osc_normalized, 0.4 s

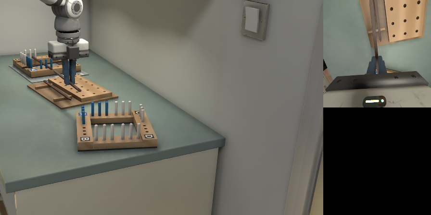R 570 216 900, 0 0 -100, 100 -1 0, 7. Base. Camera 107 -962 1303, 53 77 -36, 83 -55 5

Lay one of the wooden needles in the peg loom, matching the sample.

[0.061, -0.574, 0.000, -0.001, -0.002, -0.129, 0.99, 0.000, 0.000, 0.000]
